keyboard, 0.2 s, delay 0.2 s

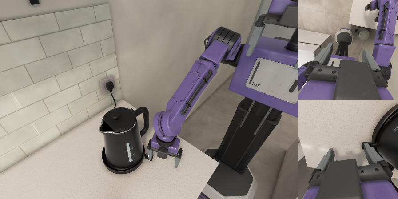R 55 592 349, -1 100 0, -95 -1 32, 94. L 305 175 380, 0 100 0, -74 0 68, 94. Camera 634, 0 63 77, 100 0 0

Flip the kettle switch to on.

R> d2 r12 s1
